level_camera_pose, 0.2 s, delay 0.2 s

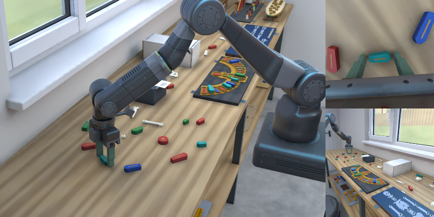R -154 815 1202, 0 100 0, 59 0 -81, 58. Base. Camera 833, 2 47 88, 100 -3 0
R461704550500600500559500419058 B500500500

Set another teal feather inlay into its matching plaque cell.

R461704550500600500559500419035
